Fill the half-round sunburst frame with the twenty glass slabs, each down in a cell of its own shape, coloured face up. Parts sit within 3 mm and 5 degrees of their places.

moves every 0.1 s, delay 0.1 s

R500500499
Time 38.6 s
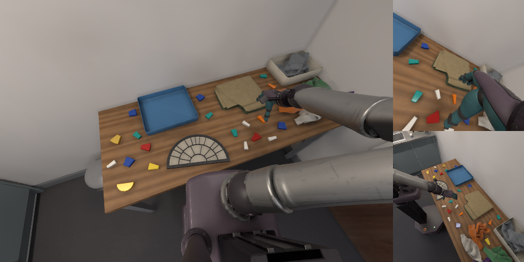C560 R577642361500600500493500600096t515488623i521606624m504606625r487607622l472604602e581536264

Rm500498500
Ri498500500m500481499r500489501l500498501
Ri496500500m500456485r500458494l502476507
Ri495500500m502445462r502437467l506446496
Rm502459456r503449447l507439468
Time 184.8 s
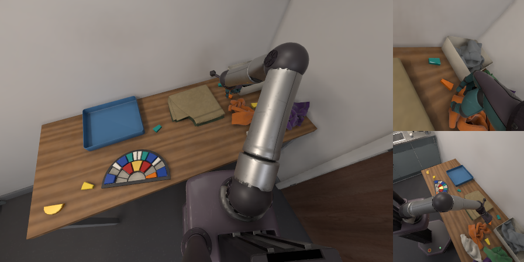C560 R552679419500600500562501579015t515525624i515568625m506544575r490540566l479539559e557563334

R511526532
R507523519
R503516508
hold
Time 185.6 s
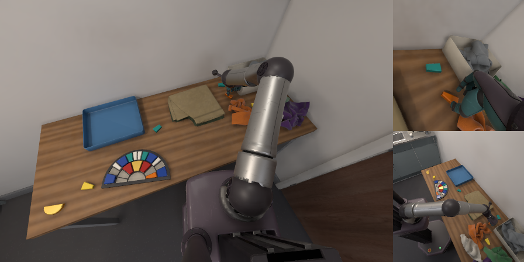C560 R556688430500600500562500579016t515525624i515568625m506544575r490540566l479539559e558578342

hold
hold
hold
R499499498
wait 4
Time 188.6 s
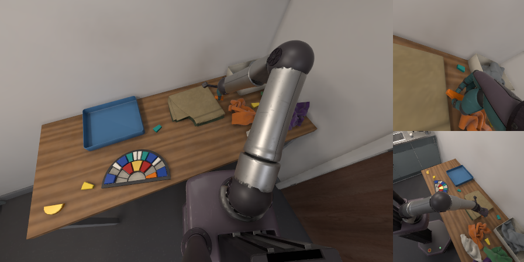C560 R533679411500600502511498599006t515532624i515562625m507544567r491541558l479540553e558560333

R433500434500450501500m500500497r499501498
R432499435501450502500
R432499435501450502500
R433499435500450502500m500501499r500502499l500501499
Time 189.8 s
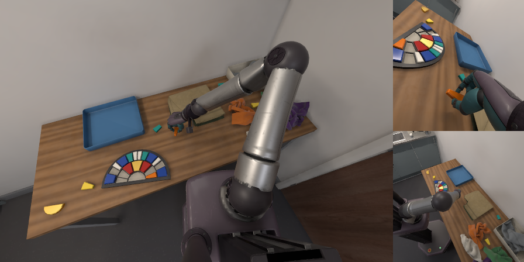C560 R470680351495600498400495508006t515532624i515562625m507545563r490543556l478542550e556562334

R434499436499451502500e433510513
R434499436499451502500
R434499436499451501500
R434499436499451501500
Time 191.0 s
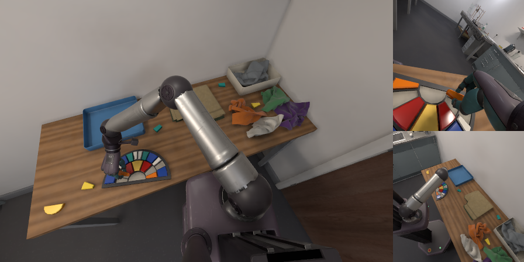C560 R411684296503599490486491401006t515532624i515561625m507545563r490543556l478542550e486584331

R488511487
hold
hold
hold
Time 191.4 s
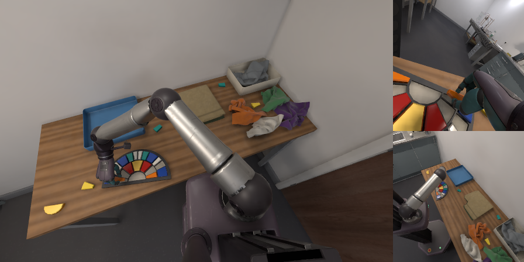C560 R407687292503599490497490401006t515533624i515561625m507545563r490543556l478542550e478592326

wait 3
R502499499
R502499499500499500500
R502499500
hold
hold
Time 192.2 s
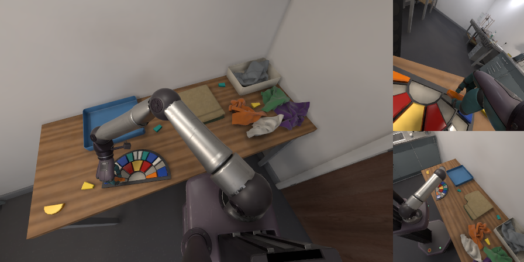C560 R407688292503599490497490400006t515533624i515561625m507545563r490543556l478542550e477592326

hold
R503504500
R505509500
R505511500
R504510500
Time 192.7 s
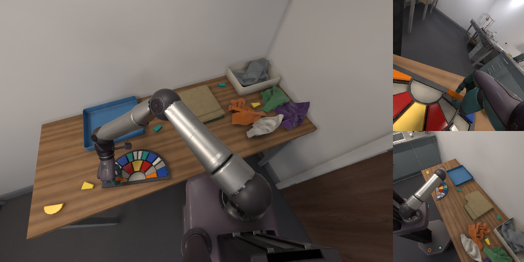C560 R408689292503599490498490400006t515533624i515561625m507545563r490543556l478542550e477593326

R501506501
R499504502501500501500
R499502500505500502500
R501502498510500503500
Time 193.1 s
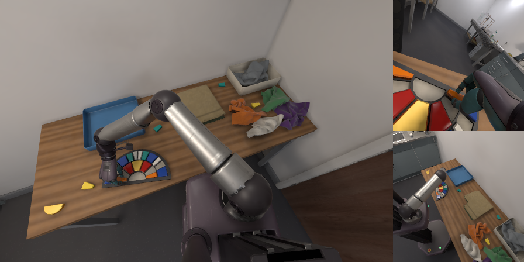C560 R408692292503600491498491400006t515533624i515561625m507545563r490543556l478542550e477594327

R502501497509500503500
Rt501511497i501490497
Rt500504499i500497499
Rt500499500i500501500
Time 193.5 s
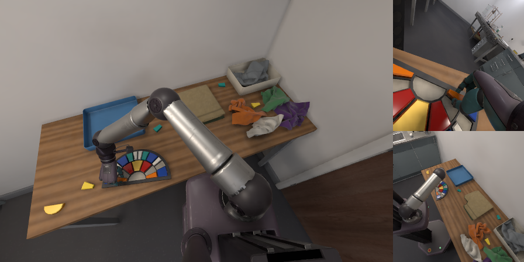C560 R408692292500600499498499400006t515533624i515562625m507545563r490543556l478542550e477590326

Rt500497500i500503500
Rt500495500i500504500
hold
hold
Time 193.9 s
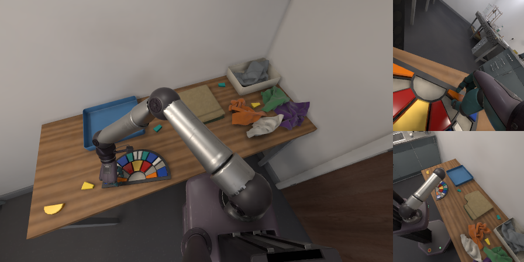C560 R408692292500600499498499400011t515529624i515565625m507545563r490543556l478542550e477590325

Ri500502500
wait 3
R501491499
R502482501501501500500t500493500i500507500m500499503r500499502l500499501
R507472512501503500500t500484500i500514500m500499507r500496504l500499503e512477502
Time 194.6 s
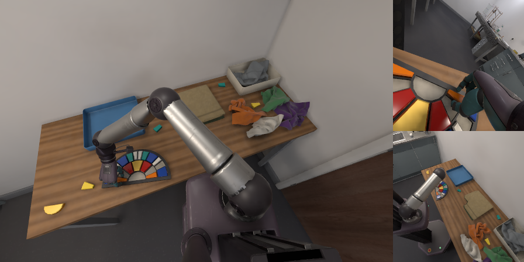C560 R408692292500600499498499400014t515527624i515567625m507545563r490543556l478542550e477590325

R513468526501506500500m500498507r500499505l501498506e521473508
R522470545500511500500m500499507r500499503e532474516
R529475559500514500500m499500505r500501505
R534484570500516500500l500500502
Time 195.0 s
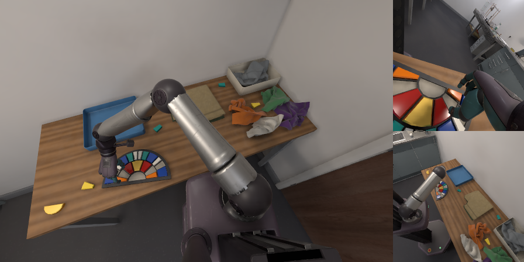C560 R411683299500600500492500400034t515513624i515581625m507543570r490541560l479540556e483582328

R537490575500518500500l500500502
R538496577500518500500m500500501r500500502
R538498578500518500500l500500502
R538499578500518500500r500499501
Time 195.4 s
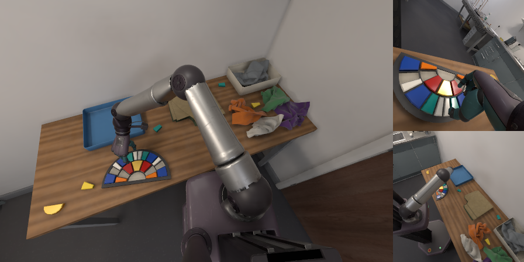C560 R421679321500600500474500403036t515511624i515581625m506543574r490541564l478539558e497578335

R538500578500518500500r500499501
R537504576500518500500
R536509572500517499500
R531515563500515499500
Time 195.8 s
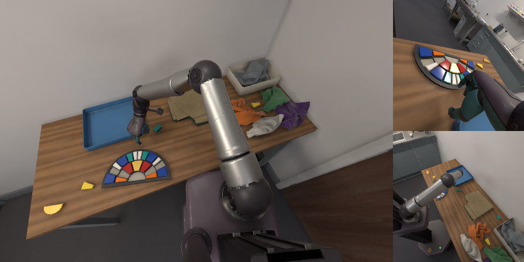C560 R433679346500600500456499410036t515511624i515581625m506543574r490540566l478539559e509579341

R526518551500512500500
R519519537501509500500
R513518524501506500500
R508513513
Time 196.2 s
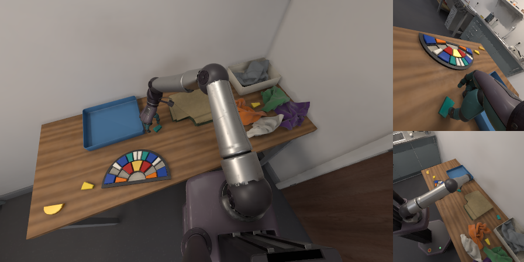C560 R441684364500600499443499418036t515511624i515581625m506543574r490540566l478539559e514586345

hold
hold
hold
hold
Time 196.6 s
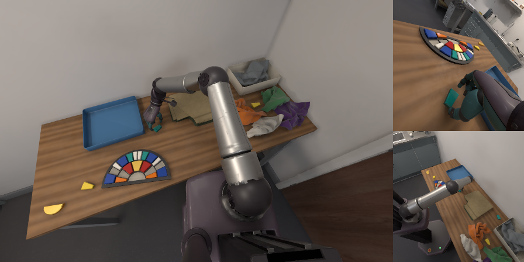C560 R443688367500600500441500419036t515511624i515581625m506543574r490540566l478539559e515589346

R501505499
R501510499
R501514498
R501514499t500501500i500499500
R501512499t500506500i500494500m500500499r500500499l501500499
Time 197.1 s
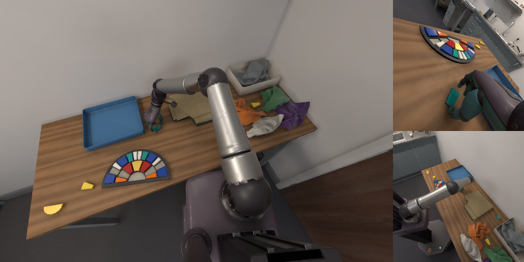C560 R443690367500600500441500419036t515511624i515581625m506543574r490540566l478539559e514590347

R501509499t500505500i500495500m501500500r500500501l501500500
Rt500505500i500496500m500500501
R501502499t500504500i500501500m500500501r500500501
Rt500501500i500499500
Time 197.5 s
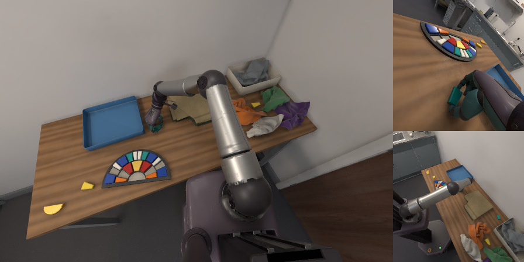C560 R443694367500600500441500419029t515516624i515577625m506543574r490540566l479539559e514593347

Rt500506500i500493500m500500498r500500498l500500499
Rt501511499i501487499m500500497r500500497l500500497
Rt501513498i501486498m500500497
R501498499t501515497i502484497m500500497r500500497l501500497
R501496499m500500497r500500497
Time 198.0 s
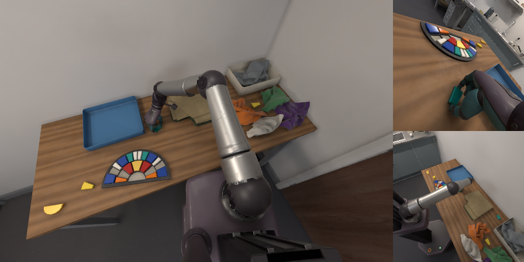C560 R443694367500600500441500419027t515517624i515575625m506543572r490540564l479540557e514593347

R501490499m500500497r500500497l500500498
R500483497500501500500m500500497r500500497l500500498
R494473490500505500500
R486465480500510500500m500500497r500500497l500501498
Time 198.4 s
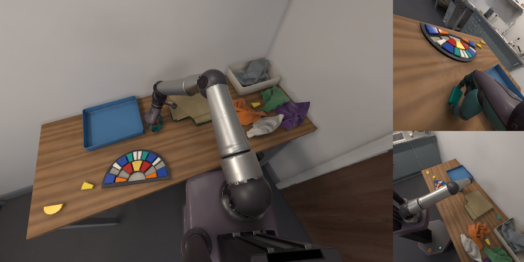C560 R443692367500600500441500419026t515518624i515575625m506543568r491540560l479540554e514591347

R475464464500518499500
R466468451499525498500m500500497r499501498l500501498
R458479440499531498500e485456477
R454488434498534498500e476461474
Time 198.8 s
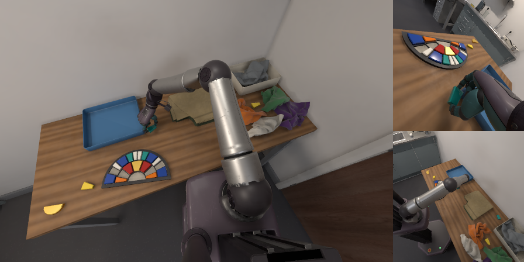C560 R436682358501600500429501430026t515518624i515575625m506543565r490540558l479541552e515580343

R452495431498536498500m500501499r500501499l500501499
R452498430498536498500
R452499430498537498500
R452499430498536499500m500501499r500502499
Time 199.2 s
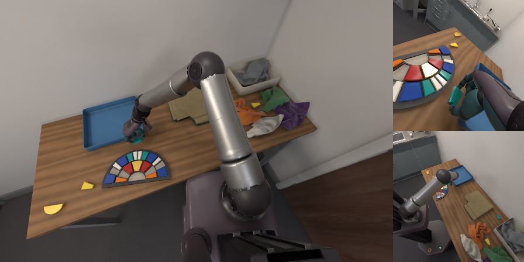C560 R421680338504600497408502461027t515518624i515575625m506544563r490541557l478542551e506568335

R453503432499535499500
R456508435499533500500
R461513443499529500500
R468517453499525500500
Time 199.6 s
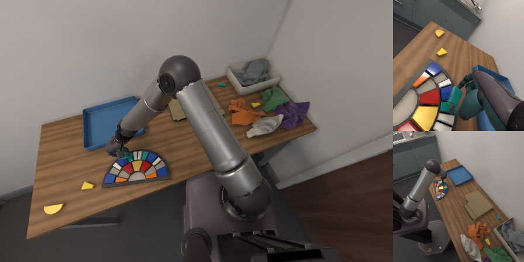C560 R406681317504600493400504498027t515518624i515575625m506545562r490543556l478542551e489561318

R477517466499518500500
R485515477500512500500
R492509487500507501500
hold
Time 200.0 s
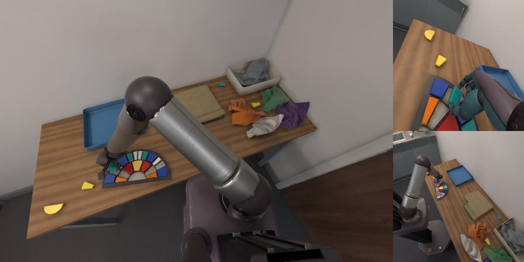C560 R397686305502600491402504520027t515518624i516575625m506545562r490543556l478542551e475562303

hold
hold
hold
R501504499500501500500
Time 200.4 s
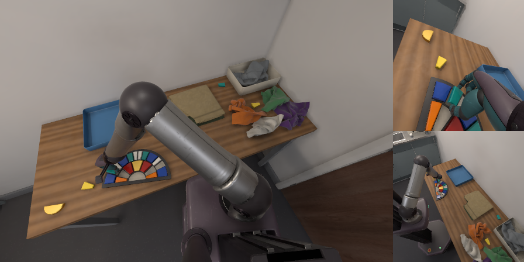C560 R396687303501600491403503523027t515518624i515575625m506545562r490543556l478542551e473563301

R501509499
R501511499500502500500
R501510500
R500506501
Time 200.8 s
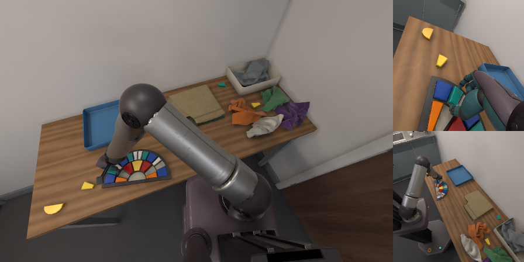C560 R396690303501600491403504525027t515518624i515575625m506545562r490543556l478542551e473564302

R500503502501500500500
R500502501505500501500
R501502499509500502500
R501502497509500502500
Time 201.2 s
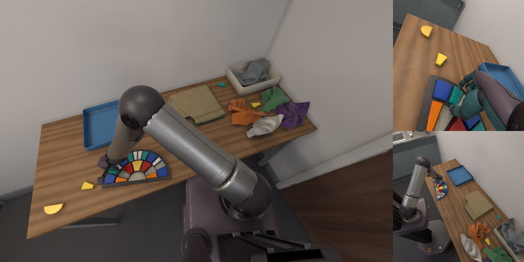C560 R396692303501600493403503525027t515518624i515575625m506545562r490543556l478542551e472566302

Rt501511498i501488498
R501500498503500500500t500504500i500496500
Rt500499500i500501500
Rt500497500i500504500
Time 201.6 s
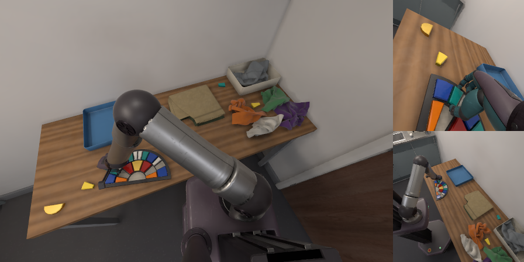C560 R396692303500600500403500525029t515516624i515575625m506545562r490543556l478542551e470565299

Rt500496500i500506500
Rt500496500i500507500m500499505r500498504l500498504
Ri500506500m500498507r500499504l500499503
Rt500499500i500505500m500499508r500498507l501498506
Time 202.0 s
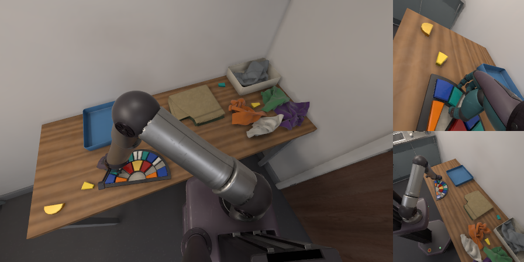C560 R396692303500600500403500525035t515512624i515581625m506544565r490542558l478541553e470565298

Ri500501500m500500506l500500503
Ri500499500m500500505r500500504l500500503
Ri500498500r500500502l500500502
Rr500500502
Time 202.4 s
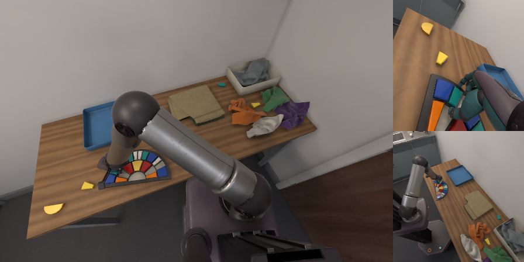C560 R396692303500600500403500525036t515512624i515583625m506543573r490541564l478540557e470565298

hold
Rr500500501l501500501
hold
R501498499
R501491499l500499501
R498483497500499500500
R486478489500495500500
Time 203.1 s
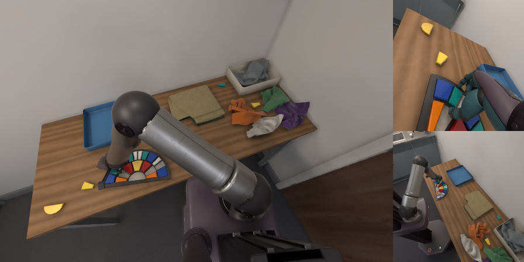C560 R396692303500600500403500525036t515512624i515582625m506543574r490541566l479539559e470565297

R471477480500491500500t500497500i500503500
R455483469500487500500
R445490463500484500500
R445498462500484500500
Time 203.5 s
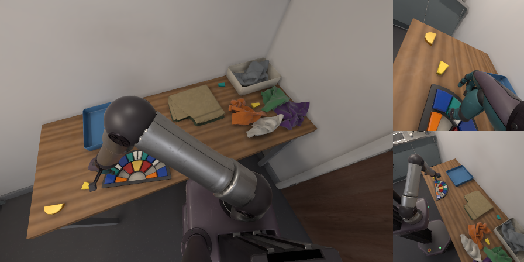C560 R388686299500600500402500518039t515510624i515584625m506543574r490541566l479539560e468563290

R451504466501485500500
R463508473501488501500
R474510481500492501500
R486508489
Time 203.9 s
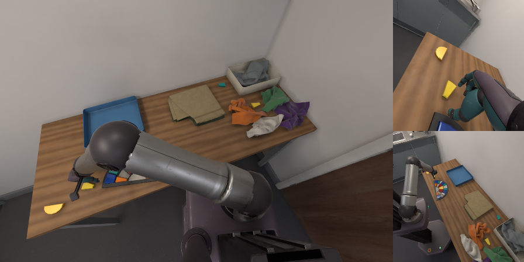C560 R372686288501600500400501502040t515509624i515585625m506543574r490541566l479539560e461571281

R493504495500498501500
hold
hold
R501499499500500500500
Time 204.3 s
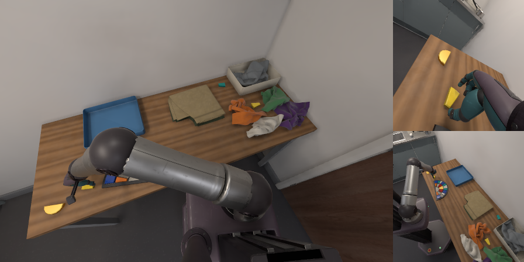C560 R368688286500600500400500498040t515509624i515585625m506543574r490541566l479539560e459574281

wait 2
R501504500
R501510500
R501514500
R501515500t501502500i500498500
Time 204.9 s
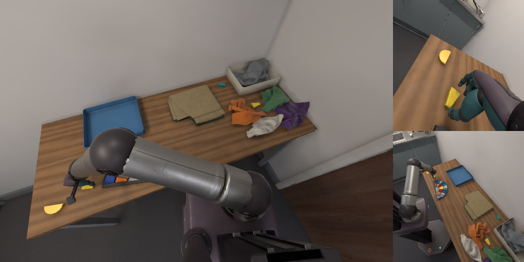C560 R368689286500600500400500498040t515509624i515585625m506543574r490541566l479539560e458575281

R501512500t501501500
R501509500t500505500i500495500
Ri500495500
R501502499t500504500i500495500
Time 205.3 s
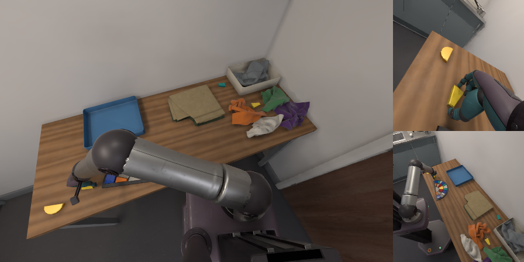C560 R368694286500600500400500498037t515511624i515583625m506543574r490541566l479539560e457578282

Rt500499500i500495500
Rt500503500i500497500
Rt500509499i500492499m500500498r500500498l500501498
Rt501516498i501487498m500500497r500500497l501500497
Rm500500497l501500497
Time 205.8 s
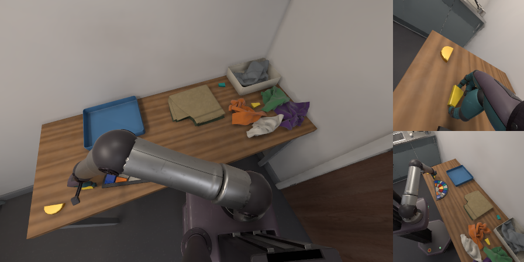C560 R368694285500600500400500498032t515513624i515578625m506543573r490541565l479539559e457579282

Rt501516498i502485498m500500497r500500497l501501497
R501498500m500500497r500500497l501500497
R501496500m500500497l500500498
R502490500m500500497r500500497l500500498
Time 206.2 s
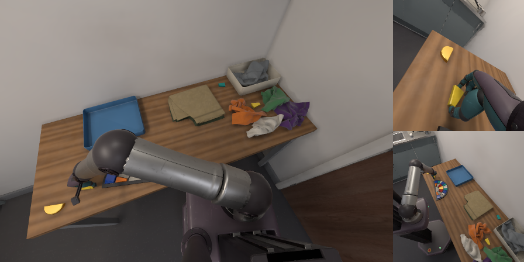C560 R368694285500600500400500498031t515514624i515578625m506544569r490540561l479539555e457579282

R504483501e504488495
R515475505499503502500m500500497r500501497l500501498e512476506
R530471510497506504500e523466524
R550473518495510506500m500500497l500501498
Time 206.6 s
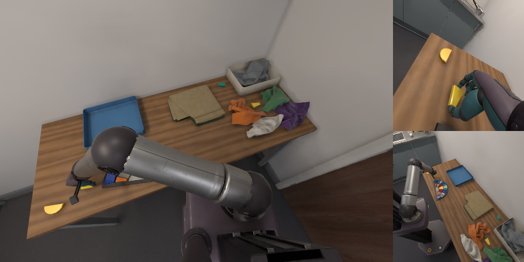C560 R370689286499600500400499499031t515514624i516578625m506544566r491541558l479540553e459575282

R567480523494513508500m500501498r499501499
R576490525494514509500
R576497524494514510500
R568501520495513510500m500501499r500501499l500501500
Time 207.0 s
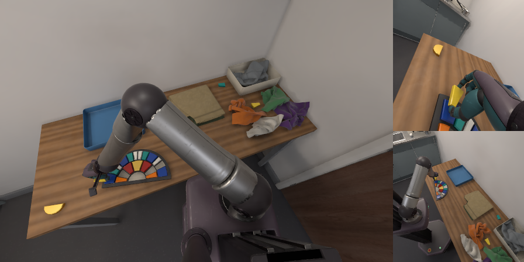C560 R390684293491599494401491513032t515514624i516578625m506544563r490542557l478541551e473566304

R557505516496511509500
R542506511497509507500
R529506508498506505500
R517504504
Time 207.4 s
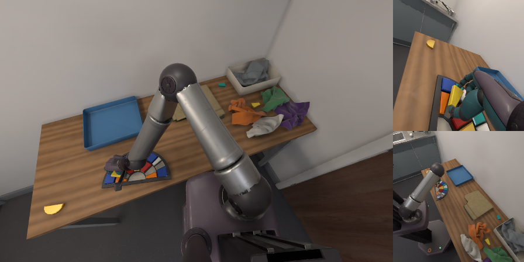C560 R406686298481598492405483525032t515514624i516578625m506545562r490543556l478542551e489571326

R509502502
hold
hold
hold
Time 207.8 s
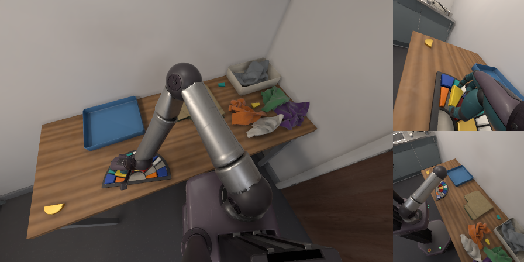C560 R409687299479597492406482527032t515514624i516578625m506545562r490543556l478542551e492573330

R501504499499505500500
R501508500498509499500
R501510499498509499500
R501509500
R503507500500503500500
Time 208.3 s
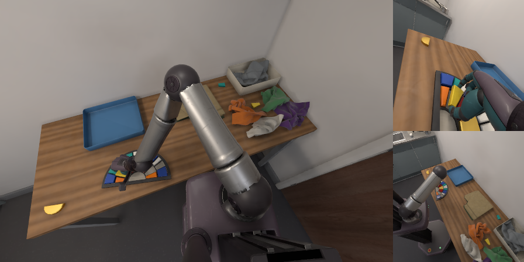C560 R409689299479597491407483534032t515514624i516578625m506545562r490543556l478542551e490574330

R504504500502501500500
R503502497509501497500
R500501494515501494500
R499500494515501494500
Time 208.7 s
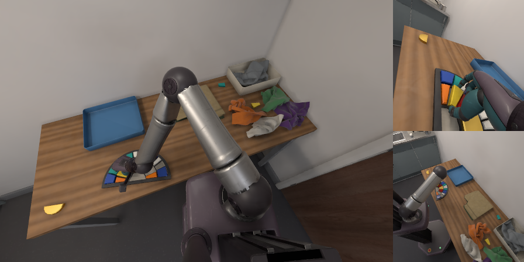C560 R410691299480598494408483536032t516514624i516578625m506545562r490543556l478542551e488575329

R499499496t501511499i501489499
Rt500504500i500496500
Rt500499500i500501500
Rt500497500i500503500
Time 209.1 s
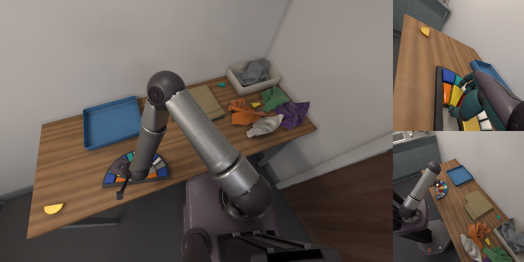C560 R410691299485599506408484535033t515514624i516578626m506545562r490543556l478542551e482571320

Rt500495500i500505500
Ri500504500
Rt500498500m500499503r500499502l500499502
Rm500498507r500499504l501498503
